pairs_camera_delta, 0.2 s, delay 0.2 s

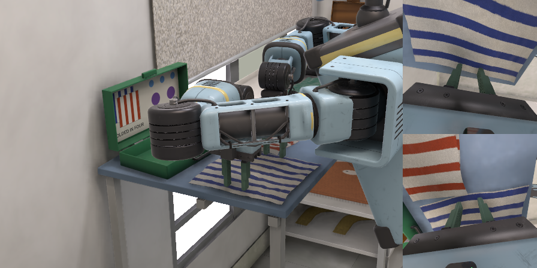R 194 45 1618, 4 92 38, 86 16 -49, 36. L 82 115 1442, 4 93 37, 86 16 -49, 36. Base. Camera 668, -4 -93 -37

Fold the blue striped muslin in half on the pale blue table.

R: position x=+1 y=+10 z=+4 rotation rx=-0.4 ry=+0.4 rz=+0.4 | L: position x=-1 y=+10 z=+5 | base forward=+0 left=+0 turn_left=+0.0
